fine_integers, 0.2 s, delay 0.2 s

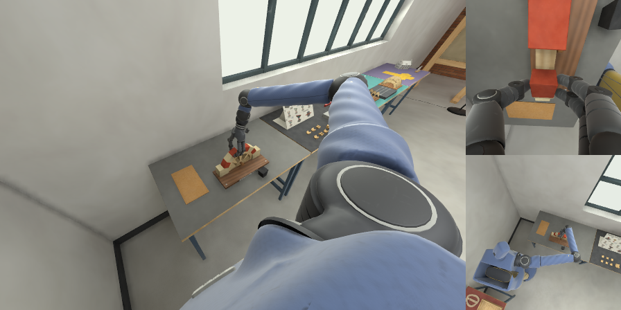R 681 -545 152, 3 23 -97, -100 9 0, 46, tips 0 -34 177, 15 34 178, -15 34 178. Base. Head -40 45. Camera 118 -63 875, 54 -45 -72, -64 -76 0
68077,-54536,15206,-19905,21821,2336,4570,0,-3447,17670,1517,3361,17819,-1517,3385,17794,0,0,0,-6999,7914

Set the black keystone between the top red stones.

66307,-56127,19859,-19873,21717,2467,7552,0,-4990,17670,1517,4810,17819,-1517,4833,17794,-5,-5,0,-6994,7912
